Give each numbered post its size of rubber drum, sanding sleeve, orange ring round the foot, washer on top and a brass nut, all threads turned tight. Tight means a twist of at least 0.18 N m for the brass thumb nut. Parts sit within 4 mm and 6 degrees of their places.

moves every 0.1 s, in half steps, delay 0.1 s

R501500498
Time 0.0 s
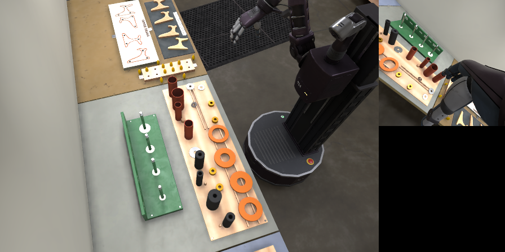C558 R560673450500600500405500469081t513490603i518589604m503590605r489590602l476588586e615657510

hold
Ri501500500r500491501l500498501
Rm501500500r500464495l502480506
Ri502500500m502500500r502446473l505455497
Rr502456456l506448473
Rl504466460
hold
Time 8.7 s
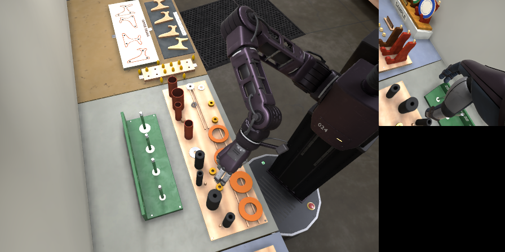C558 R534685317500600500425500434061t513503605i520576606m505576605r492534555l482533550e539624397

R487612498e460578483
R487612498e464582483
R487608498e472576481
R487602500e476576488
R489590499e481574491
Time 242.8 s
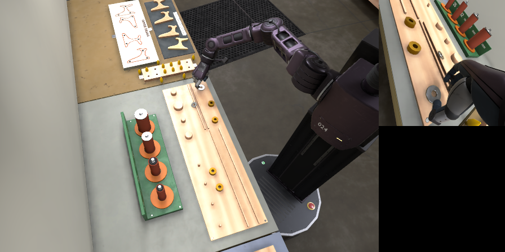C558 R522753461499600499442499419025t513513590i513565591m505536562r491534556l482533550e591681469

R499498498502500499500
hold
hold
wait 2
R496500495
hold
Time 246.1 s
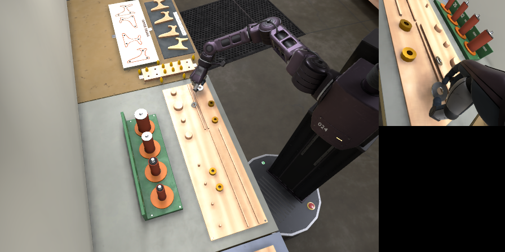C558 R517751451500600500442500419018t514517591i514559592m505537554r492536548l482535544e586677469

R457464396
R459464395500500500500
R459464395
R459464395
R457466396500500500500
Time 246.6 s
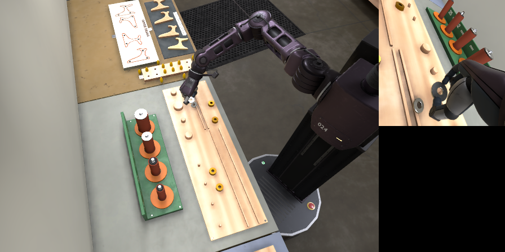C558 R505742425500600501442501418018t514517591i514559592m505538554r492536547l481536543e571669464

R458466398
R460466397
R460466397
R460466397
R460464397
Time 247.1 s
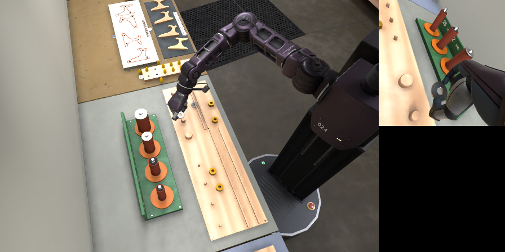C558 R494734399500600501442501418018t514517591i514559592m505538554r492536547l481536543e555666454

R460464397
R458466398
R458466398502500501500
R460466397
R460464397
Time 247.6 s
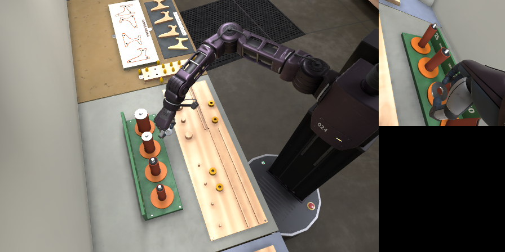C558 R483725373500600502442502418018t514517591i514559592m505538554r492536547l481536543e539666436

R461468401e454488415
R465474408e462488413
R472480427e473494429
R481490449e484498446
R490496472
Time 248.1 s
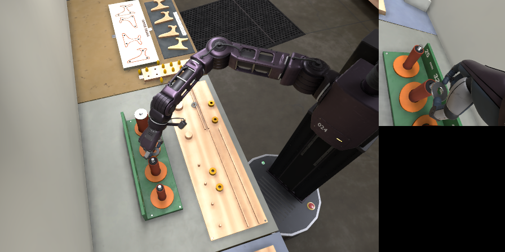C558 R473719350500600502442502418018t514517591i514559592m505538554r492536547l481536543e530664416

R497498488
hold
hold
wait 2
R504498501
R507498502
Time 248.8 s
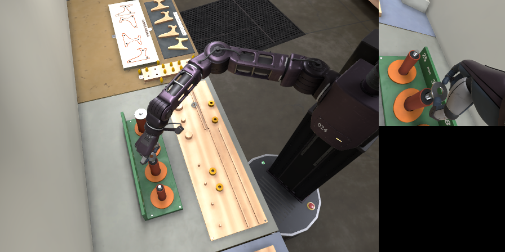C558 R472719348500600502442501418018t514517591i514559592m505538554r492536547l481536543e530664414

hold
hold
hold
R502512499501500498500
R502526499
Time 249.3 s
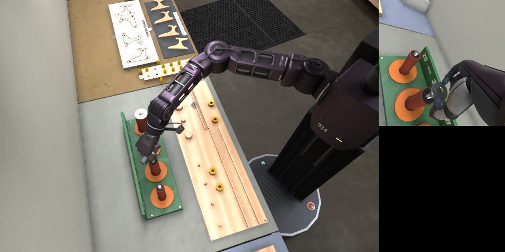C558 R472719348500600502442502418018t514517591i514559592m505538554r492536547l481536543e530664415

R502530499
R502524499499502498500
R504516499
R504510499500500500500
hold
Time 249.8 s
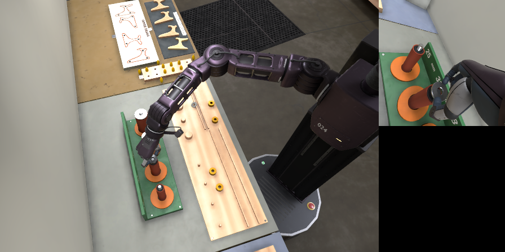C558 R473725348502600502442503419018t514517591i514559592m505538554r492536547l481536543e530666413

hold
hold
R502504499504500499500
R502510499507500496500
R504512499507500496500
R504510499507500496500
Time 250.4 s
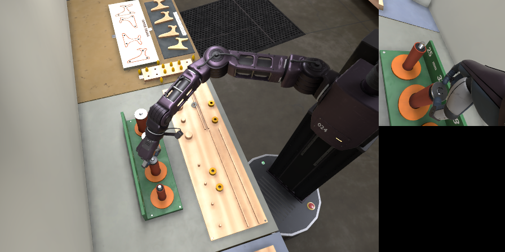C558 R472727348504600505442506419018t514517591i514559592m505538554r492536547l481536543e529667411

hold
hold
hold
R502500499t499506498i501494498
Rt499500500i500499500
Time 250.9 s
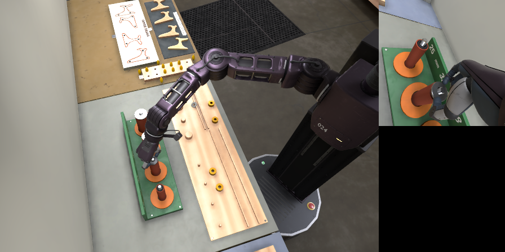C558 R472728348505600507442509419018t514517591i514559592m505538554r492536547l481536543e529667410

Rt500498500i500502500
Rt500495500i500505500
Ri499505500
Rt500498500m500499503r500499502l500499502
Rm500500505r500499503
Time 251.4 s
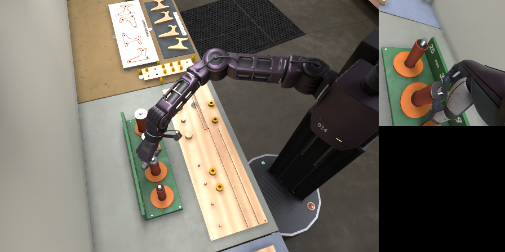C558 R472728348505600507442509419025t514513591i513564592m505537554r492536548l481535543e529667410

Rt500501499m500499506r500498505l501498504
Rm500500505r500500503l500499502
Rm500500504r500501503l501498503
Rr500500502l501499503
hold
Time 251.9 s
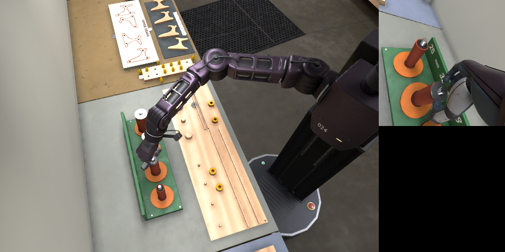C558 R472728348505600507442509419024t514514590i513564592m505537562r492535553l482533548e529667410

hold
R504478501t499501500i500498499r500499502l500500501
R505460503500502500500t500505499i501494498m500500499r500499500l500501500
R511458518501504498500t500502500i501498499m500500501r500499501l500500501
R519470538503508497500t501505499i501495499m500500499r500500499l500500499
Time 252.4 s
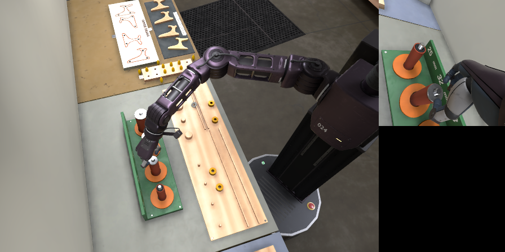C558 R473723350506600508441510420019t514517590i514560591m505537562r492534555l482533549e529665412

R529492564505512494500t500499500i500500501m500500501r500500501l500500501
R538512587506518492500t500503499i500496499m500500499r500500499l500500499
R543524598508522491500t500499501i499503501m500500501r500500501l500500501e530498583
R545530597508522491500e533502578
R545534597507522490500e536506573
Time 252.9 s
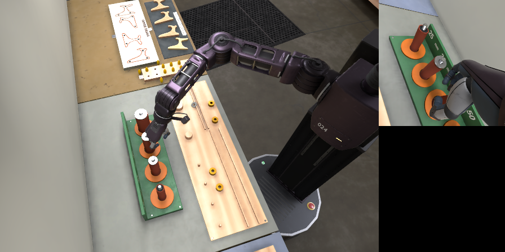C558 R482726371513598511430517431018t514518590i514560591m505537562r492534555l482533550e536664431

R544538595507522490500e540510567
R542536594508520491500
R543538596510520491500
R543538596507522490500
R543536596507522490500
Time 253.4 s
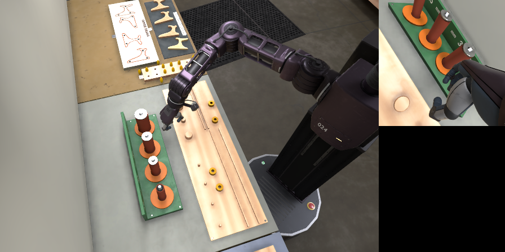C558 R493735396524596514420528447019t514517591i514562592m505537563r492534555l482533550e547666447

R543538596508522491500
R542538594508522491500
R542538594508522491500e546504537
R542540594509522489500e543504533
R537536585508518491500e534504525
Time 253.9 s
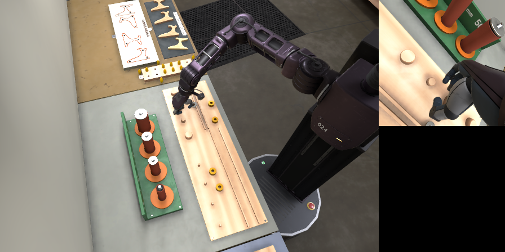C558 R505746421535593514414538465019t514517591i514562592m505537563r492534555l482533550e559667457

R532534574507516494500e528504519
R524528553505512494500e516500512
R516522533503506497500
R508512514
hold
